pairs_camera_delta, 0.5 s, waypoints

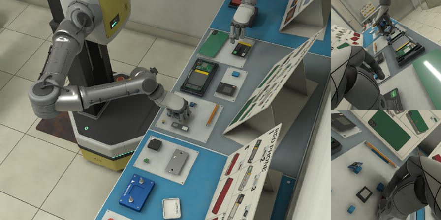R 53 30 1628, 14 64 75, 92 18 -33, 0, tips 18 39 122, 19 62 124, 7 47 74, -11 44 66. L 294 -297 1797, -2 76 64, 42 -58 70, 28, tips 15 -20 122, 17 -82 124, 7 -47 81, -11 -43 72. Camera 1292, -7 -63 -78

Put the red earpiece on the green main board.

R: position x=-1 y=-5 z=-5 thumb thumb_x=+0 thumb_y=+6 thumb_z=-2 index index_x=+1 index_y=-6 index_z=-3 middle middle_x=+0 middle_y=+1 middle_z=-3 ring ring_x=+0 ring_y=+1 ring_z=-3 | L: position x=+0 y=+0 z=+0 grip=-1 thumb thumb_x=+1 thumb_y=+0 thumb_z=+0 index index_x=+0 index_y=+0 index_z=+0 middle middle_x=+0 middle_y=+0 middle_z=+0 ring ring_x=+0 ring_y=+0 ring_z=+0
